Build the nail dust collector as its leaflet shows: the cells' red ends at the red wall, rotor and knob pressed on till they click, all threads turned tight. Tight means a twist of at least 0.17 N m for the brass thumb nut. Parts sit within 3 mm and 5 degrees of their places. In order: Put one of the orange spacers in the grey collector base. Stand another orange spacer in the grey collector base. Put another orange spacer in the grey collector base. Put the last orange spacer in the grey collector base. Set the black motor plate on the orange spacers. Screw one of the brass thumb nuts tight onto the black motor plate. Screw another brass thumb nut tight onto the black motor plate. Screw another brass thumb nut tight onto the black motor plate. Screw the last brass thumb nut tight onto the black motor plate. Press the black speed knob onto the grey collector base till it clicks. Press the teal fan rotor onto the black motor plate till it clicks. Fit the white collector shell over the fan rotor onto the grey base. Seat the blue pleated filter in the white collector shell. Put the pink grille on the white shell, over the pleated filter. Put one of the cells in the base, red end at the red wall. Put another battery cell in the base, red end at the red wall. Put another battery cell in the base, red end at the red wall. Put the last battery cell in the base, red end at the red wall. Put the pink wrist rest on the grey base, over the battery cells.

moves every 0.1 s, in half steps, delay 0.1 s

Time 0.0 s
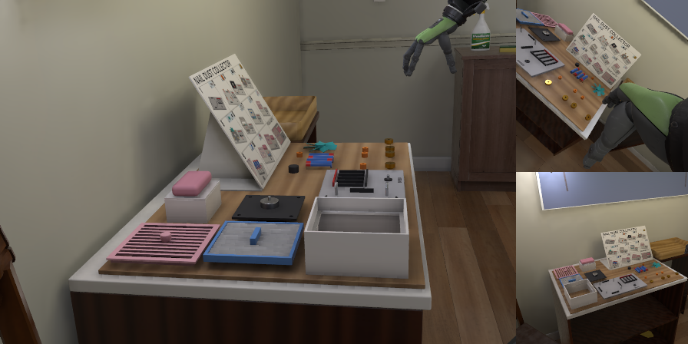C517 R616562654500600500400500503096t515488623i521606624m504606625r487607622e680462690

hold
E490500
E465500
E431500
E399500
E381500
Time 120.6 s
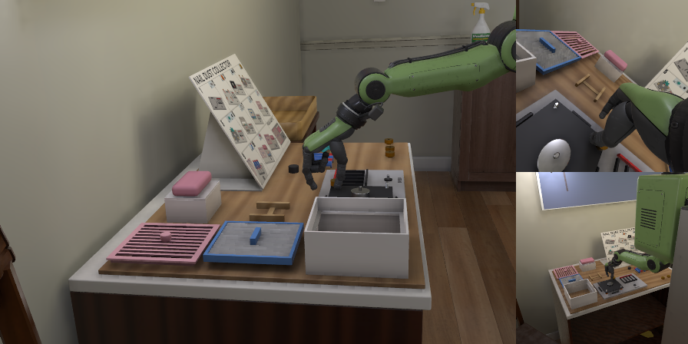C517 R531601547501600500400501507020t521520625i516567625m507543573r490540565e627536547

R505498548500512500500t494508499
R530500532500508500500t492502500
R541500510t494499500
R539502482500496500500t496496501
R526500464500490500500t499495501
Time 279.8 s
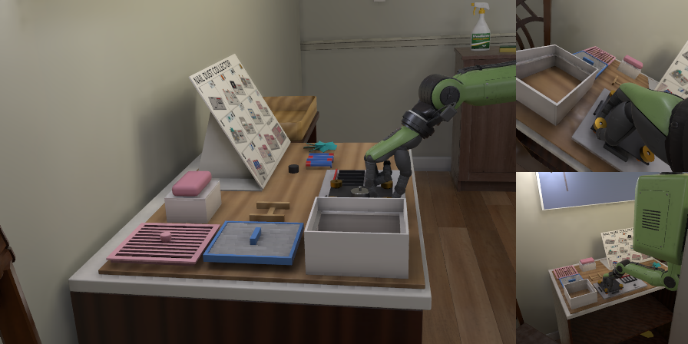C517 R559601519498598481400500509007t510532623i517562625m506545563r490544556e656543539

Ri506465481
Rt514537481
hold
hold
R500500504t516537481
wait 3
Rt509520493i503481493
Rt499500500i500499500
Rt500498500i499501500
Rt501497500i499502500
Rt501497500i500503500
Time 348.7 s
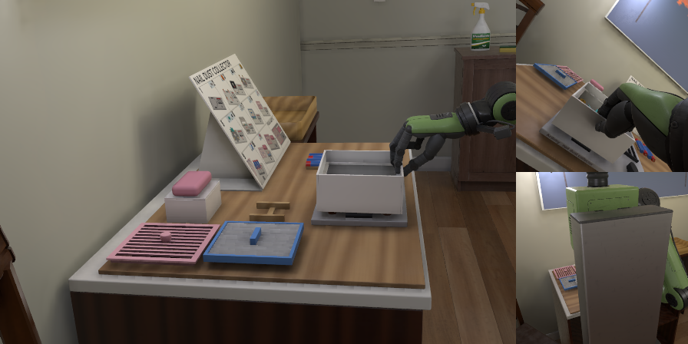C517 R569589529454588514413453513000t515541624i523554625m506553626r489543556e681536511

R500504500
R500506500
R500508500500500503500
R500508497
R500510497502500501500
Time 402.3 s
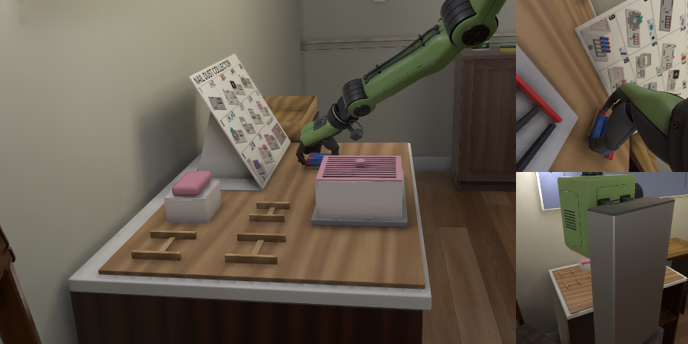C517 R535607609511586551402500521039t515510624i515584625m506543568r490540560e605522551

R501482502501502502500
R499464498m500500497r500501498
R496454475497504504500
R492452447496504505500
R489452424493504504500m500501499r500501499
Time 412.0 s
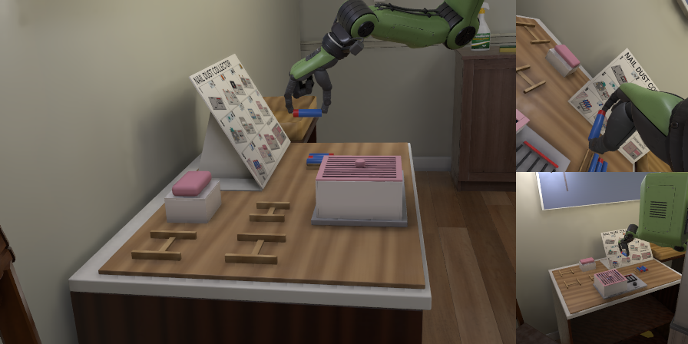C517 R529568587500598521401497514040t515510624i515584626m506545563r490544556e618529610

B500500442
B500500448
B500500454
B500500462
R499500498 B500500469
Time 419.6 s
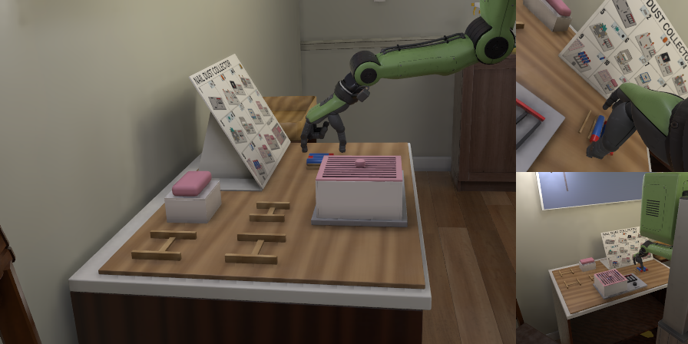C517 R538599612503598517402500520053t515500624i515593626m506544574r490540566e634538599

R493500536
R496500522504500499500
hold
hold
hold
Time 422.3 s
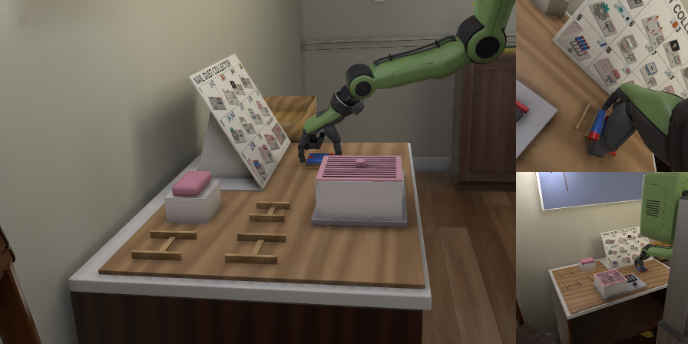C517 R537607616504598517402500520048t515504624i515590626m506544574r490540566e629537599

Rt500504500i500496500
Rt500504500i500496500
Rt500504500i500496500
Rt500504500i500501500
Rt500503500i500497500
Rt501507500i501492500m500500498r500500498
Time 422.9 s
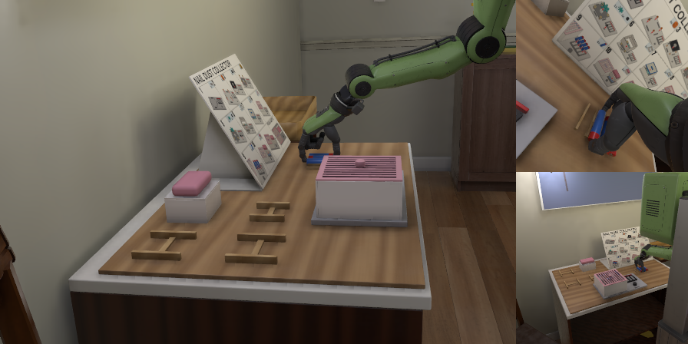C517 R537607616504598517402500520041t515508624i515585626m506544574r490540566e629537599

Rt500510499i501487499m500500497r500500497
Rm500500497r500500497
Rt501512499i501488499m500500497r500500497
Rm500500497r500500497
Rm500500497r500500497
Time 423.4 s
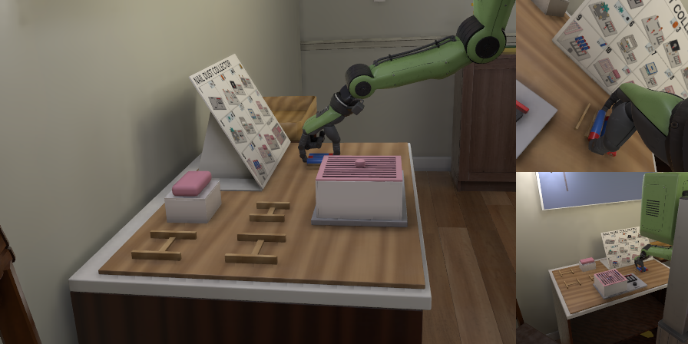C517 R537607616504598517402500520039t515509624i515583625m506544570r490540562e629537599

Rt500513499m500500497r500500497
hold
R500488500m500500497r500501498
R500468500500502500500
R500460493504496495500m500500497r500501498
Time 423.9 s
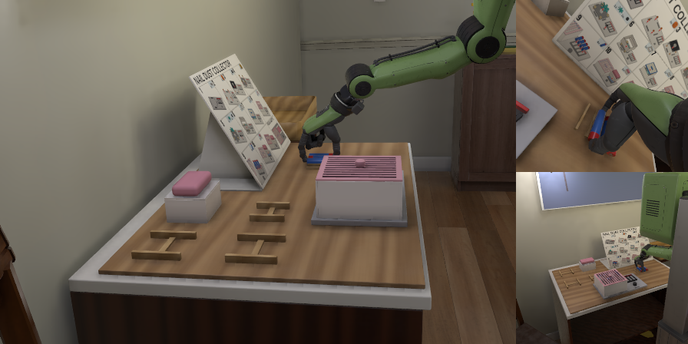C517 R537606616504598518402500520039t515510624i515584625m506544566r490541558e629537599

R504466481511482488500
R503476469517470479500
R503484462518462473500m500501499r500502499
R501488458517458472500
R503490457517456472500
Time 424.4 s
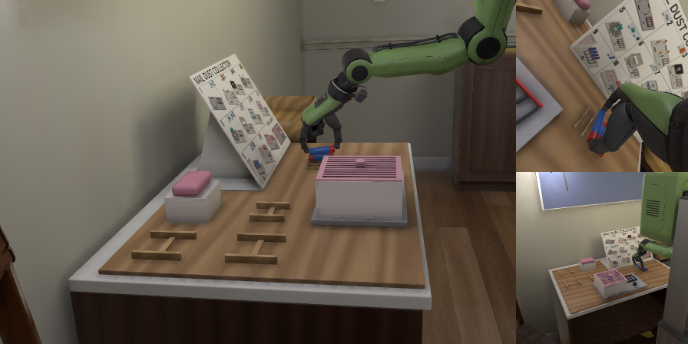C517 R538598611512595530401512503039t515510624i515584625m506544563r490542556e628538597

R504490459514454471500
R502492460512454471500
R502492460511454469500
R503492462509454470500
R504492463507454471500
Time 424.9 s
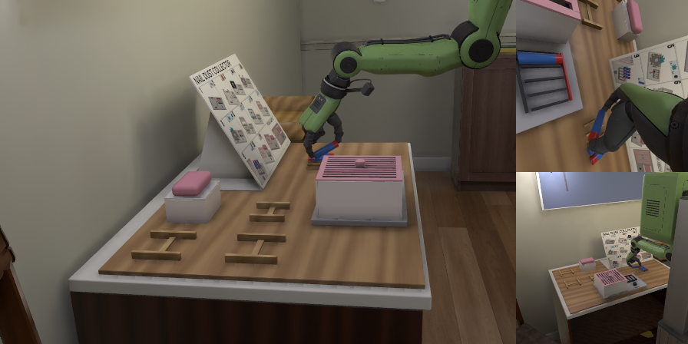C517 R539596602519586547412536470040t515510624i515584625m506545563r490543555e621539588

R506492465504454471500
R507490467503454472500
R505490468501454473500
R505492468500452471500
R506492469497452471500
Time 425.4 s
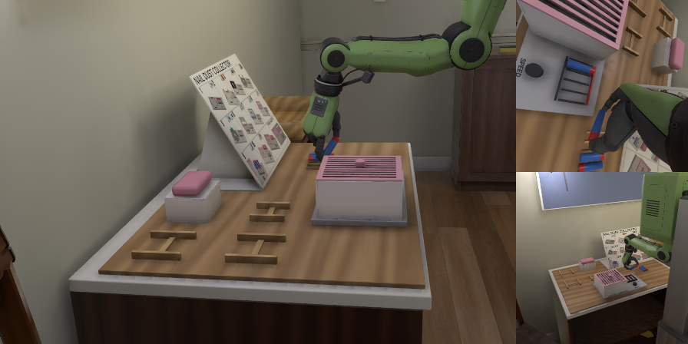C517 R540593593517578560448559438040t515510624i515584625m506545563r490543555e614538581

R506492472496452472500
R507494474496454472500
R508496476494454473500
R508498476492452474500t501512499
R509500477489452473500
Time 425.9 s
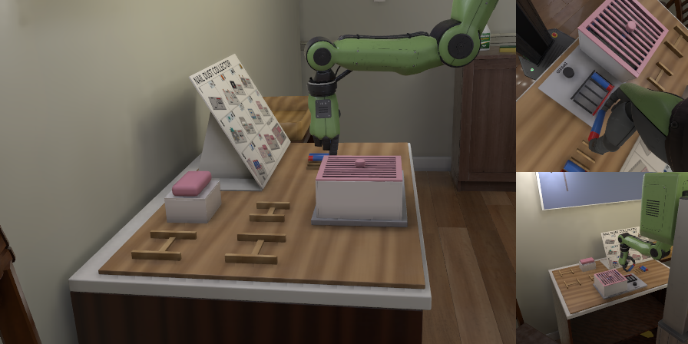C517 R542591586510577563495564423040t515510624i515584625m506545563r490543555e606536575

R507500478489454473500
R508502480487454473500
R508502480485454474500
R507504481483456475500
R508504480482456473500
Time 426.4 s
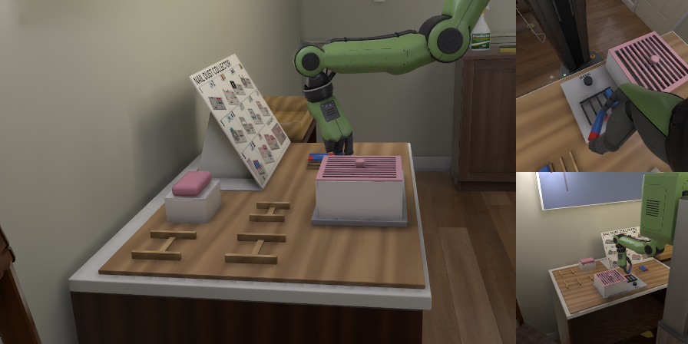C517 R544592580502582557543551425040t515510624i515584625m506545563r490543555e599533572

R508504480481456474500
R508506480478456474500
R509508482476458475500
R509506482474458476500
R509508482474460476500
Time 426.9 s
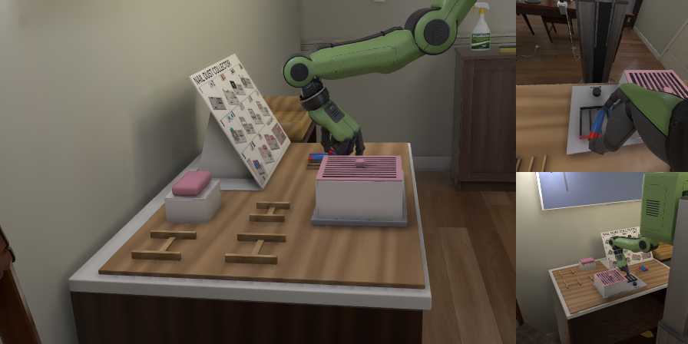C517 R546594575503591542579524444040t515510624i515584625m506545563r490543555e591528569

R509506482474462479500
R509504482476468482500
R509504484480474484500
R508504490485480488500
R504502495488486493500
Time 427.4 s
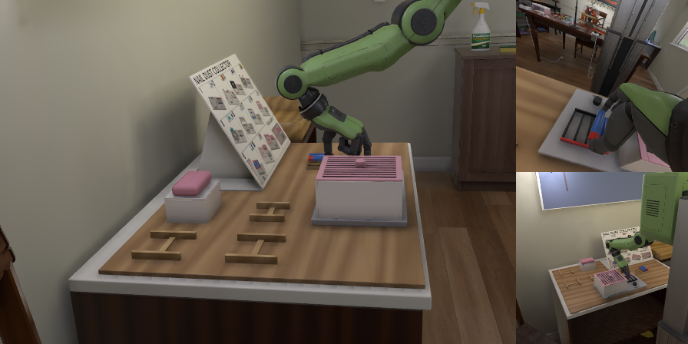C517 R549596569510597523595498470040t515510624i515584625m506545563r490543555e584522567

R502500496493492497500
hold
hold
hold
Rt502512500
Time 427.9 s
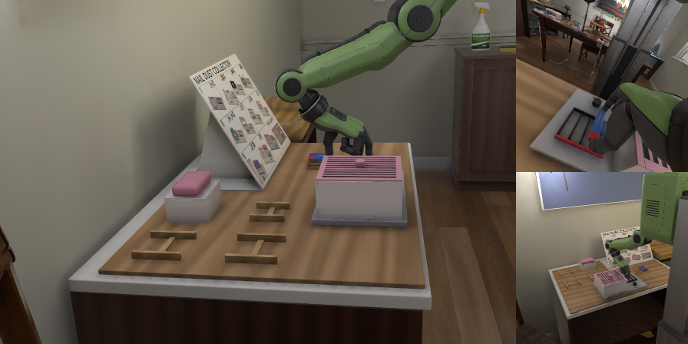C517 R549596568511598518597493477040t515510624i515584625m506545563r490543555e582521567

hold
hold
hold
R501502502
R501506504499498506500
R502508506497498509500
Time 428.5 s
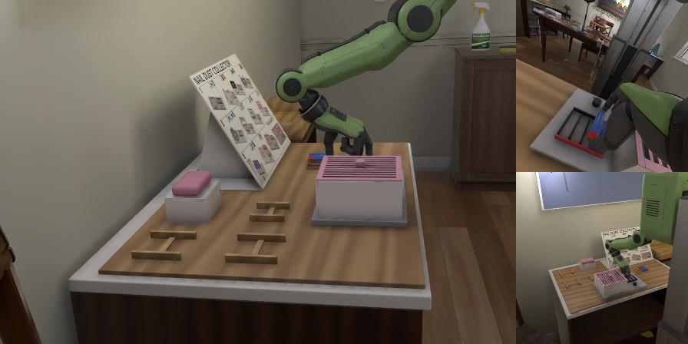C517 R549596568511598518597493477040t516510625i515584625m506545563r490543555e582521567

R503510505497498509500
R502510503499498506500
R502512503498498504500
R499510503
R500508500
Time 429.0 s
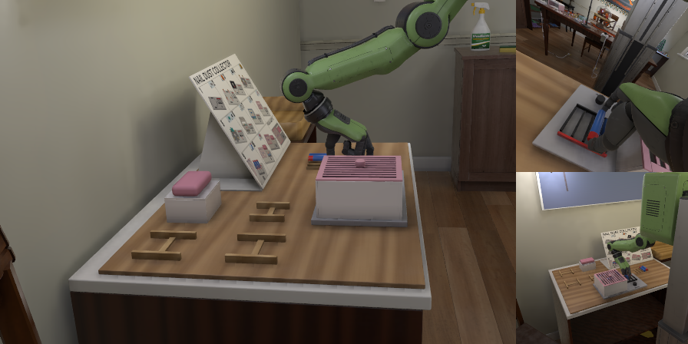C517 R550599570505599516598499479040t516510625i515584625m506545563r490543555e587525567

R500506500t499512499
R502506499
R500508500
R499508498
R500510500
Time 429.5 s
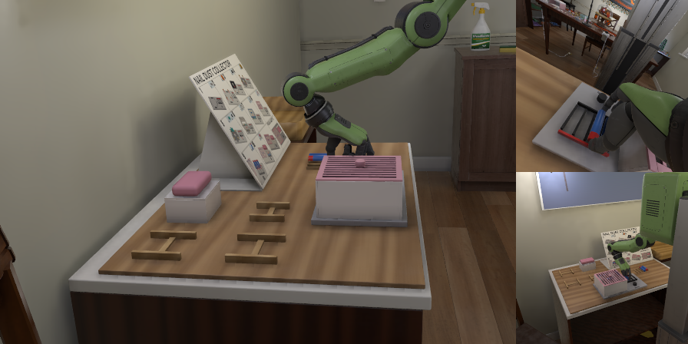C517 R550601570504599516598499479040t515510625i515584625m506545563r490543555e586524568

hold
hold
Rt501511499
Rt500505500i500495500
Rt500499500i500501500
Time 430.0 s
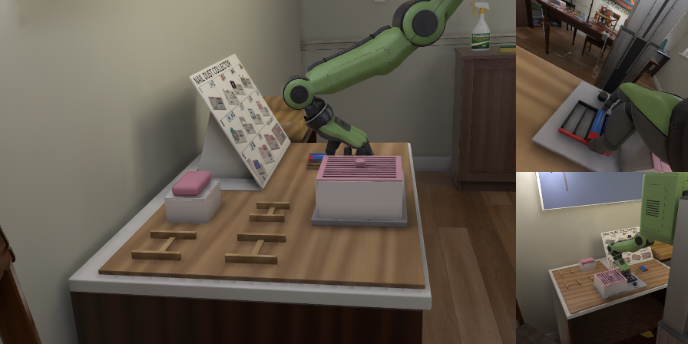C517 R550603570504599516598499479040t515510624i515584625m506545563r490543555e585524568

Rt500499500i500502500
Rt500497500i500503500
Rt500496500i500503500
Rt500492500i500507500m500499503r500499503
Rt500494500m500499506r500497506
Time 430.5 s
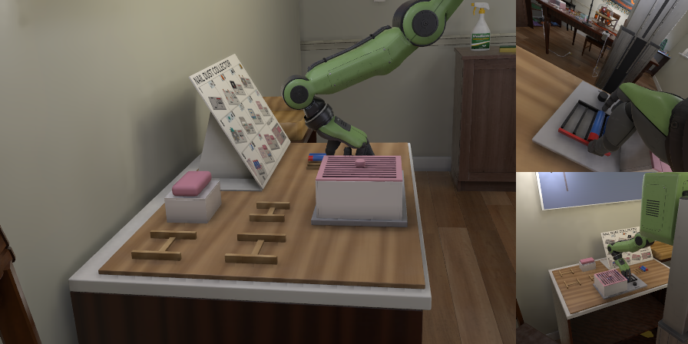C517 R550603570504599516598499479046t515505624i515588625m506545563r490543555e585524568

Rm500500506r500498507
Rm500500506r500498506
Rm500500506r500499504
R499488498501502497500r500500503
R497470499504504492500
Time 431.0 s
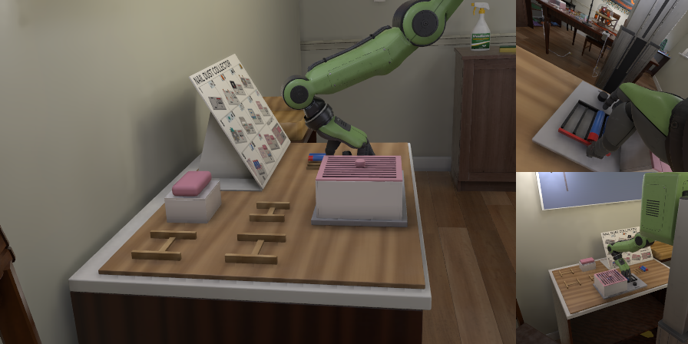C517 R550602570505599516598499479053t515501625i515593625m506544573r490540564e585524568

R492466503511512495500
R488476508519522504500
R487484513525532512500
R488488518527538518500
R489490519527540523500
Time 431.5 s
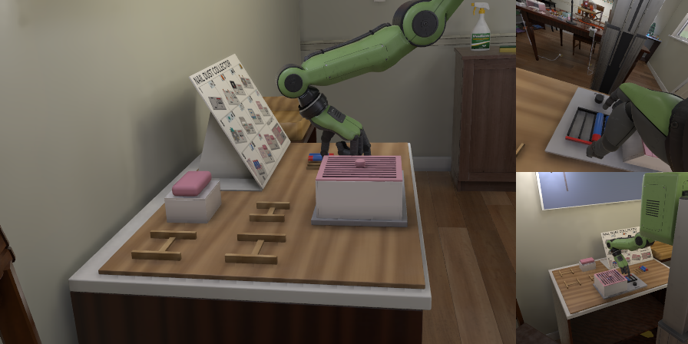C517 R547596572506596529592506461053t515500625i515593625m506544574r490541566e585524568

R490490521526542524500
R490490521524542525500
R490490521524542525500
R491490523522542526500
R491490523521544527500
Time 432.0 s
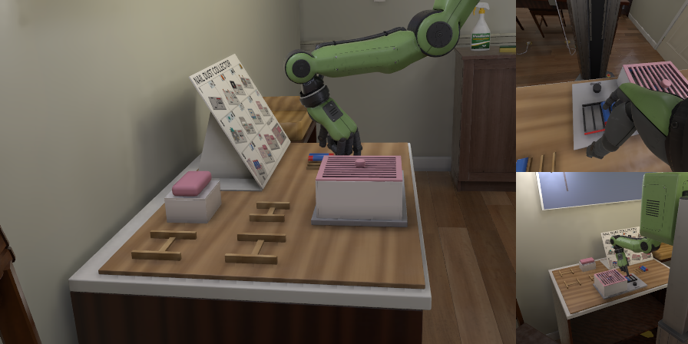C517 R544593578500588548570534437053t515500625i515593625m506544574r490541566e593530570

R491492523518544527500
R492492524518544527500
R492494524515544526500
R492496524513544527500
R492498524512544528500
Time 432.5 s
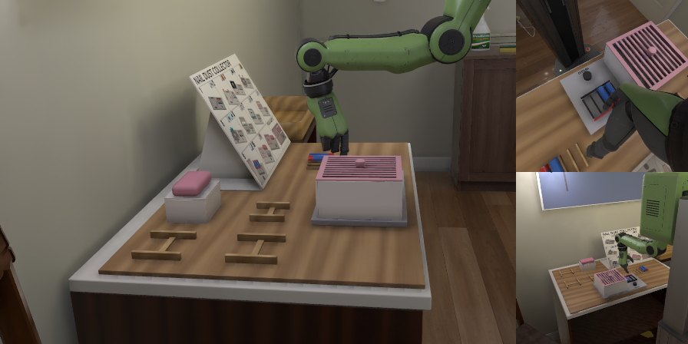C517 R542590585503578562525559423053t515500625i515593625m506544574r490541566e601534574

R493500526512546528500
R493502529509546528500
R493506529507546529500
R496508529504546528500
R495510532504546528500
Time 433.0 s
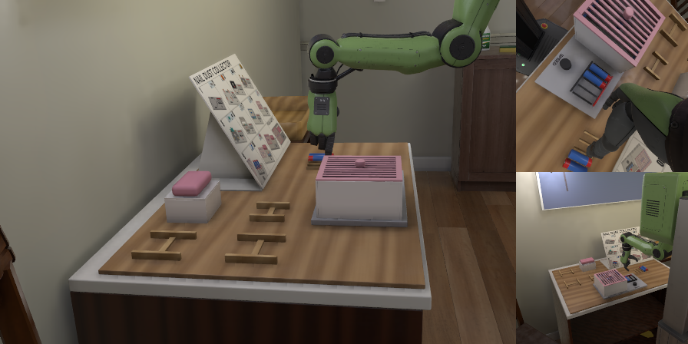C517 R540591592511575565476566429053t515500625i515593625m506544574r490541566e608537579

R496510534503546529500
R496510534500546529500
R496510534500546529500
R496510537497544528500
R497510538496544529500
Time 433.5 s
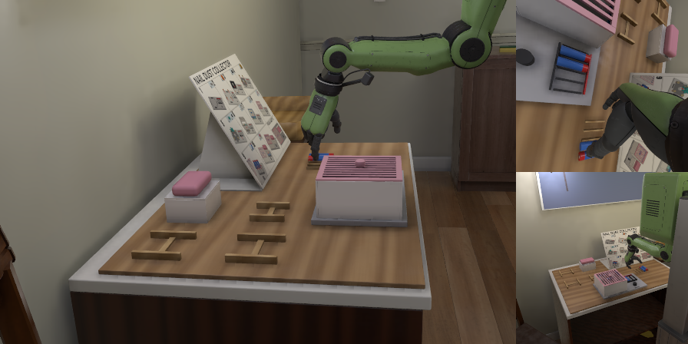C517 R539594601518578560433554449053t515500625i515593625m506544574r490541566e616538586

R498510540494546531500
R499510542491546530500
R499510542491544530500
R498508544488542529500
R498508544487542531500
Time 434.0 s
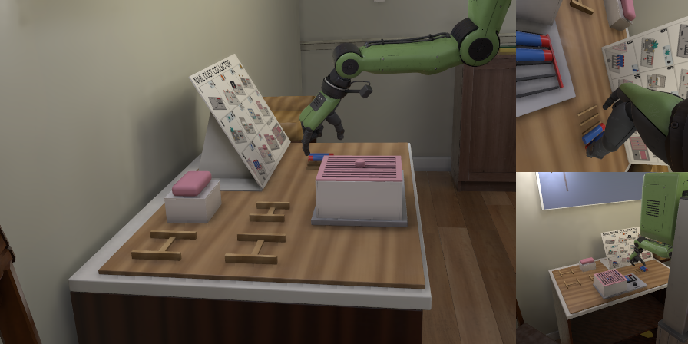C517 R539597611518587546407530480053t515500625i515593625m506544574r490541566e623538594

R501508545486542529500
R501508545484540527500
R502506539485534524500
R502504532487526521500
R502504525490520514500
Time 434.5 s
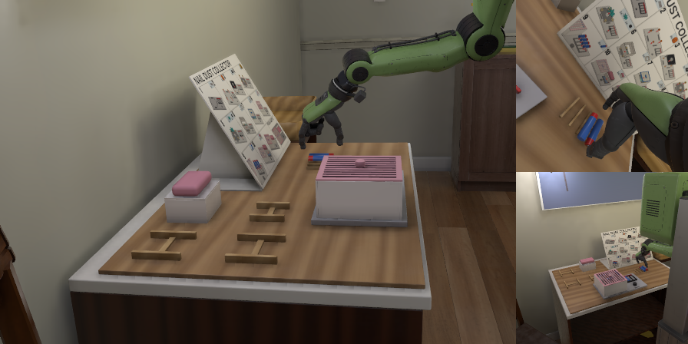C517 R538599622509595529401505512053t515500625i515593625m506544574r490541566e630536603

R501502516494514509500
R499500510496506505500
R501500504499502503500
hold
hold
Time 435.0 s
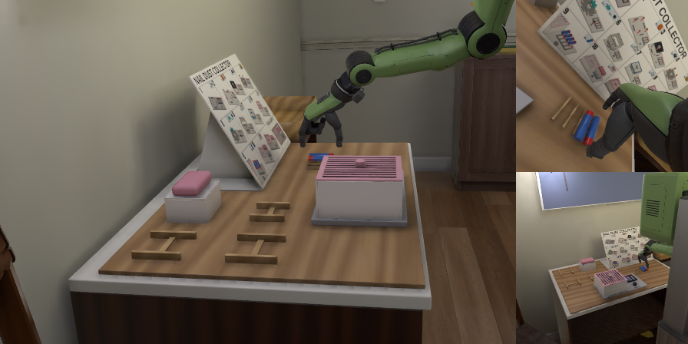C517 R539600625505597525402500520053t515500625i515593625m506544574r490541566e631535605

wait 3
R498504494497500499500
R497510488
R497514488497500499500
R498516489497500499500
R499516491
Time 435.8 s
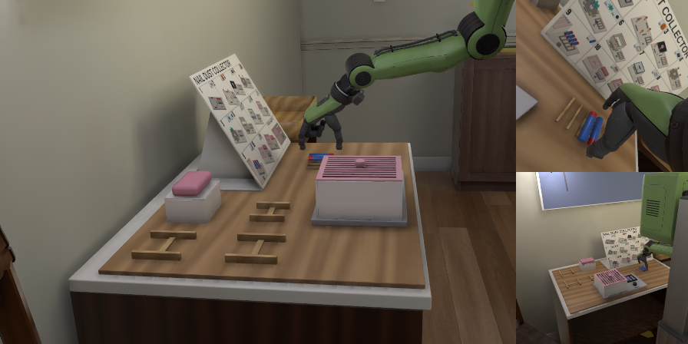C517 R538601623505597523402501520053t515500625i515593625m506544574r490541566e631535604

R498516494498500501500
R498512497
R499510498
R502512499498500501500
R502514499
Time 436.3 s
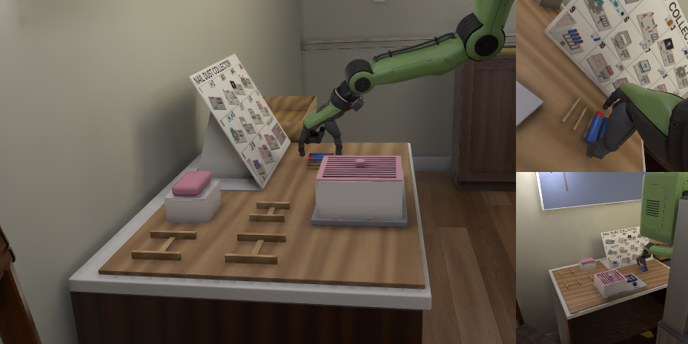C517 R538605622505597522402501520053t515500625i515593625m506544574r490541566e629536602

R503510501
R500504500
hold
hold
Rt500504500i500495500
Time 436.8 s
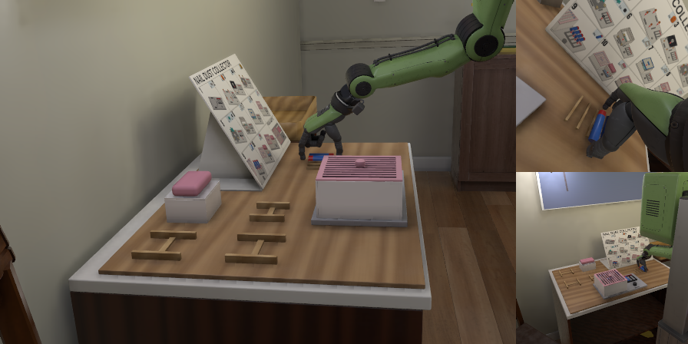C517 R538607621505598521402500520053t515500625i515593625m506544574r490541566e629536602

hold
Rt500504500i500495500
Rt500504500i500495500
Rt500504500i500495500
Rt500504500i500495500
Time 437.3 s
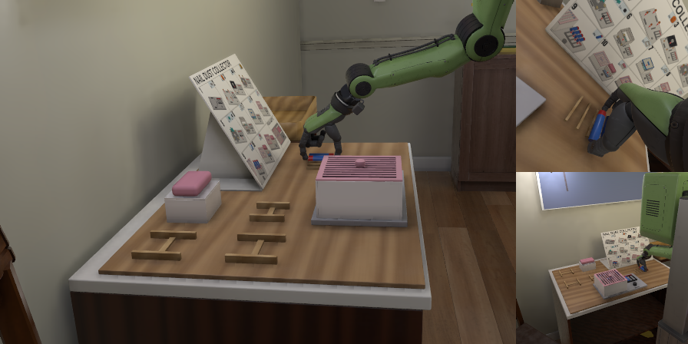C517 R538607621505598521402500520044t515506625i515586625m506544574r490541566e629536602

Rt500504500i500495500
Rt500501500i500498500
Rt500505500i500494500m500500499r500500499
Rt501510500i501490500m500500497r500500497
Rt501512499i501489499
Rt501513499i501488499m500500497r500500497
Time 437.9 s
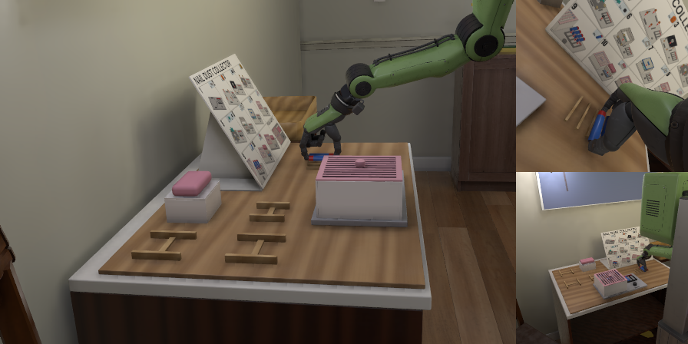C517 R538607621505598521402500520040t515508624i515583626m506544572r490541564e629536602

Rm500500497r500500497
Rm500500497
Rt500512500m500500497r500500497
R500496500
R500480500500502500500m500500497r500501497
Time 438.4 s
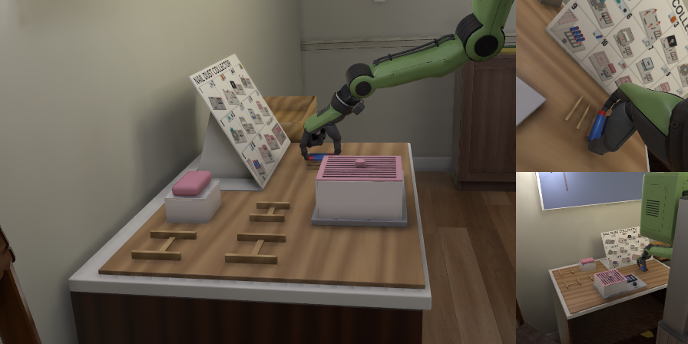C517 R538607621505598521402500520040t515508624i515582625m506544568r490541560e629536602

R501464497
R507460474497502502500m500500497r500501498
R515466447491502504500
R523474422485502503500m500501498r499501499
R527480410483500504500
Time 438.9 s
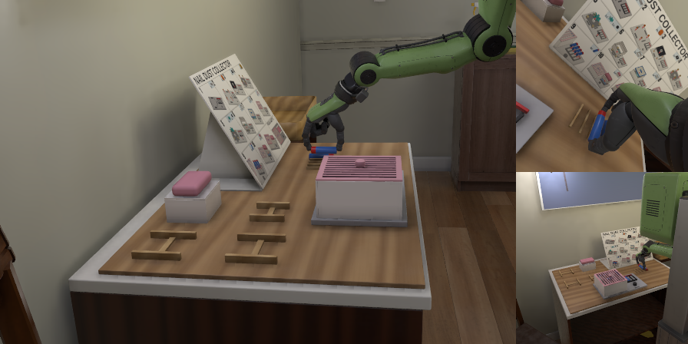C517 R540599614503599517402499522040t515508625i515582625m507544563r490542556e634536602

R528486405483498504500
R529490406482498502500
R528492409482498502500
R526496416483498504500
R523500427485498503500
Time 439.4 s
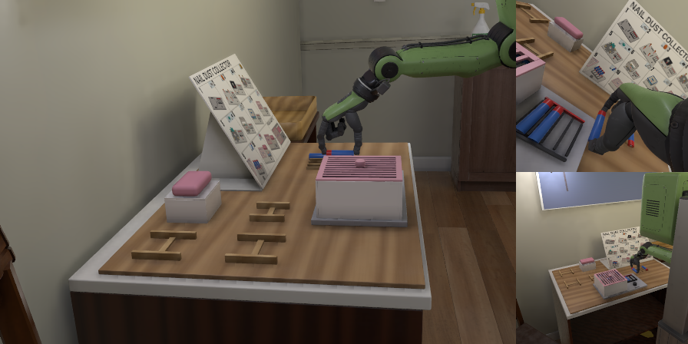C517 R547596590500600501402500521040t515508625i515582625m506545562r489543556e644540591

R519504442488498501500
R513504458491498501500
R508504473494500502500
R503502486
hold
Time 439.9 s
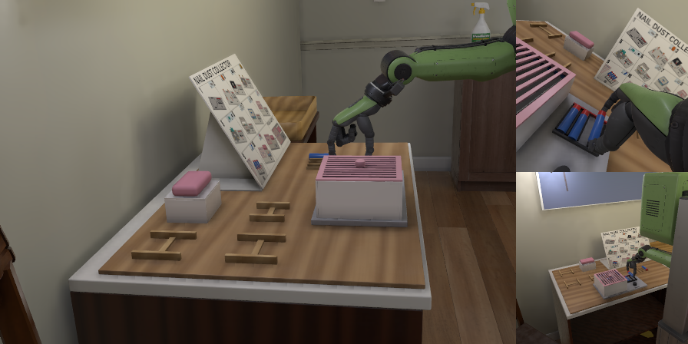C517 R551596578498600493402500520040t515508625i515582625m506545562r489543556e649541582

hold
R502500499
hold
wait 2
R499502498
R499506496
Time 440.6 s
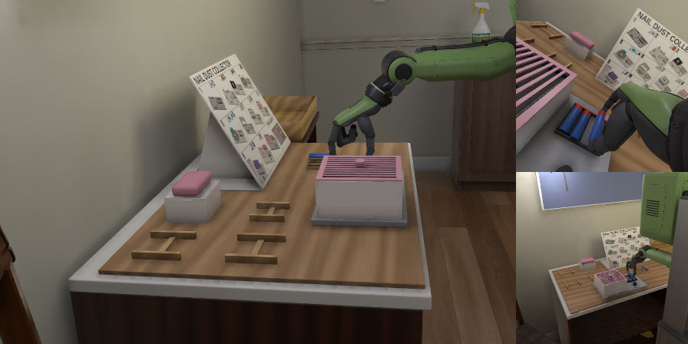C517 R551596578498600493402500520040t515508625i515582625m506545562r489543556e649541582

R498508494498500501500
R498510494
R499512496
R501512497
R501510497
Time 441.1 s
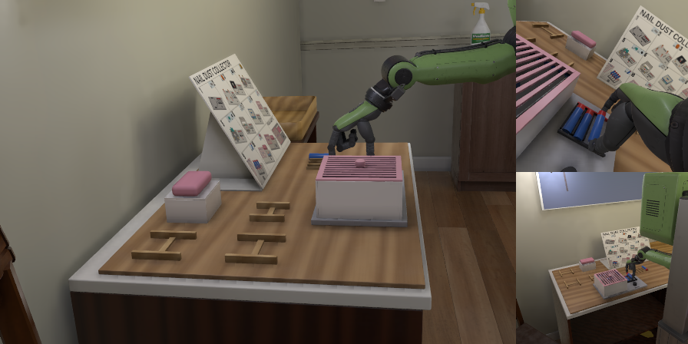C517 R551599577498600492402500520040t515508625i515582625m506545562r489543556e649541581

R499508498
R500506500500500500500
R500506500
R502508499
R500510500
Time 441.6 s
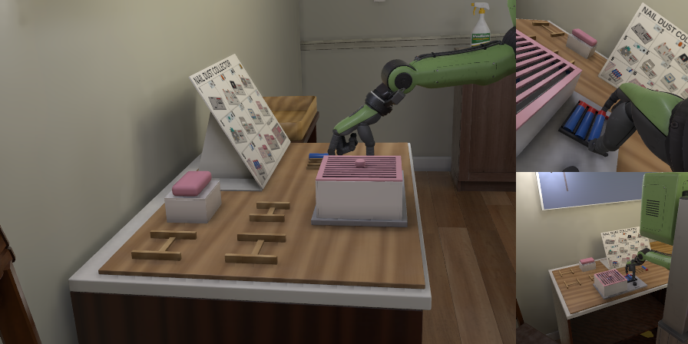C517 R551601576498600492402500520040t515508625i515582625m506545562r489543556e648541580

R500508500
R500504500
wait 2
Rt501511499i501489499
Rt500505500i500495500
Rt500499500i500501500
Rt500498500i500502500
